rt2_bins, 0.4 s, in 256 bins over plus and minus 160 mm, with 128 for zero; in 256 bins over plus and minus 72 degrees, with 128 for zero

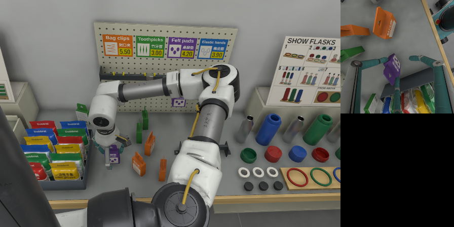R 457 -84 66, 14 -2 -99, -36 93 -7, 68, tips 0 -38 200, 40 24 199, -32 18 200. Base. Camera -147 -108 925, 66 -21 -72, -22 -97 9

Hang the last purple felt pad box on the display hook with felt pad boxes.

0 129 125 191 128 128 128 178 128 128 128 128 128 128 128 128 128 128 128 128
